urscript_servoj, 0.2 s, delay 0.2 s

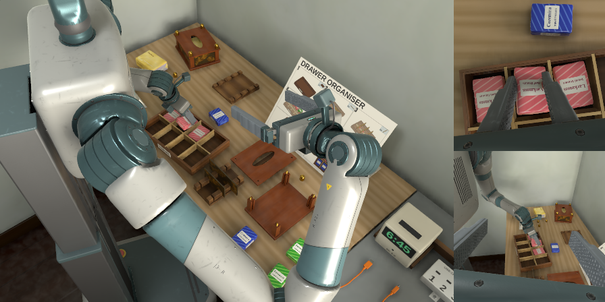R joints 38 45 -7 128 -51 84 -22, 388 -154 580, -22 91 -34, 97 19 -14, 128. L joints -27 37 -15 131 3 -81 62, 323 358 53, 35 18 -92, 46 -89 0, 40. Torso joints 936. Base. Camera 109 -726 1205, 20 59 -78, 95 -32 0
servoj([0.6662, 0.7889, -0.1161, 2.2314, -0.8934, 1.4630, -0.3801]) # right
rq_move(0) # right
servoj([-0.4657, 0.6436, -0.2683, 2.2937, 0.0529, -1.4115, 1.0852]) # left
rq_move(176) # left
set_torso([0.936])
set_base([0.000, 0.000, 0.0000])

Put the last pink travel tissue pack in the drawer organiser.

servoj([-0.4654, 0.6441, -0.2680, 2.2940, 0.0543, -1.4128, 1.0848]) # left
rq_move(148) # left
set_base([0.000, 0.000, -0.0001])
